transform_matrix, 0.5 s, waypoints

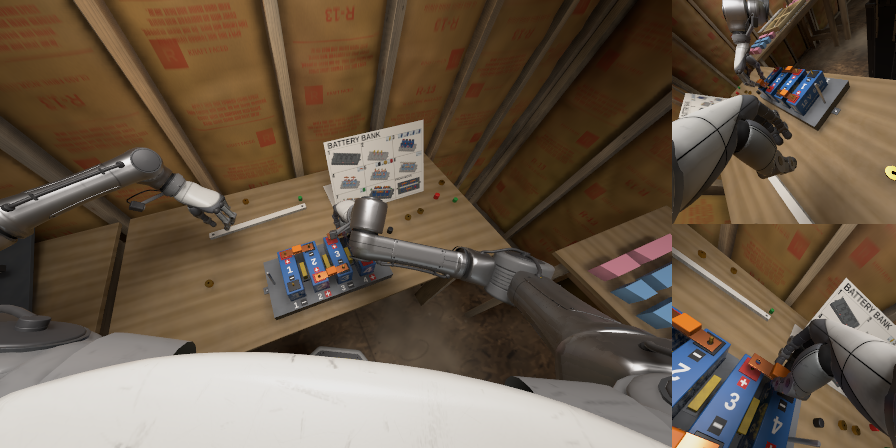R 532 25 147, 0 0 -100, 90 44 0, 17, tips 16 34 134, 26 67 135, 7 67 135, -11 47 60. L 485 401 193, 0 0 -100, -3 100 0, 28, tips 15 -28 135, 26 -73 135, 6 -72 135, -11 -43 71. Base. Head 5 55. Camera 127 9 761, 57 5 -82, 9 -100 0
right matrix: -0.443 0.896 0.002 0.532 0.896 0.443 -0.001 0.025 -0.002 0.001 -1.000 0.147; gripper: 0.017; thumb: 0.016 0.034 0.134; index: 0.026 0.067 0.135; middle: 0.007 0.067 0.135; ring: -0.011 0.047 0.060
left matrix: -1.000 -0.030 -0.002 0.485 -0.030 1.000 -0.002 0.401 0.002 -0.002 -1.000 0.193; gripper: 0.028; thumb: 0.015 -0.028 0.135; index: 0.026 -0.073 0.135; middle: 0.006 -0.072 0.135; ring: -0.011 -0.043 0.071
base: 0.000 0.000 0.000
head: 0.093 0.961

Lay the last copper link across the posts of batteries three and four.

right matrix: -0.451 0.893 0.001 0.532 0.893 0.451 -0.002 0.024 -0.003 0.000 -1.000 0.131; gripper: 0.002; thumb: 0.015 0.053 0.128; index: 0.024 0.058 0.132; middle: 0.006 0.057 0.131; ring: -0.011 0.046 0.060
left matrix: -1.000 -0.030 -0.003 0.485 -0.030 1.000 -0.001 0.401 0.003 -0.001 -1.000 0.193; gripper: 0.029; thumb: 0.015 -0.028 0.134
head: 0.095 0.961
